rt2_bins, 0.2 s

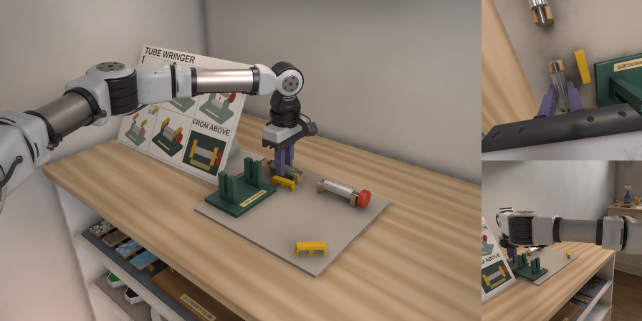R 873 -114 32, 0 0 -100, -99 13 -1, 21. Base. Camera 113 -529 520, 72 51 -47, 57 -82 -3

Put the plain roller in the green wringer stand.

0 128 128 130 128 128 128 255 128 128 128
